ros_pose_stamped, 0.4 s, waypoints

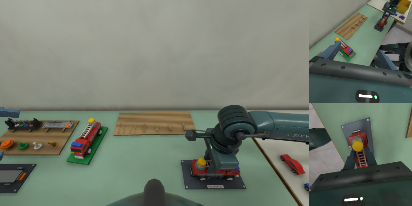R 307 -183 84, 1 -1 -100, 100 -1 1, 30. L 290 335 278, 38 -73 -57, -90 -42 -6, 110. Base. Head 0 40. Camera 115 0 509, 77 0 -64, 0 -100 0
right_pose: {position: {x: 0.3071, y: -0.1831, z: 0.0844}, orientation: {x: 0.710, y: 0.704, z: 0.001, w: 0.006}}
right_gripper: {position: 0.0304}
left_pose: {position: {x: 0.2898, y: 0.3349, z: 0.2780}, orientation: {x: 0.739, y: -0.486, z: 0.407, w: 0.227}}
left_gripper: {position: 0.1100}
base: {forward: 0.0000, left: 0.0000, turn_left: 0.000}
head: {pan: -0.002, tilt: 0.697}

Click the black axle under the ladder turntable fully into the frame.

right_pose: {position: {x: 0.3069, y: -0.1830, z: 0.0893}, orientation: {x: 0.710, y: 0.704, z: 0.001, w: 0.004}}
right_gripper: {position: 0.0336}
left_pose: {position: {x: 0.2897, y: 0.3349, z: 0.2781}, orientation: {x: 0.739, y: -0.486, z: 0.407, w: 0.227}}
base: {forward: -0.0006, left: -0.0003, turn_left: 0.000}
head: {pan: 0.001, tilt: 0.697}
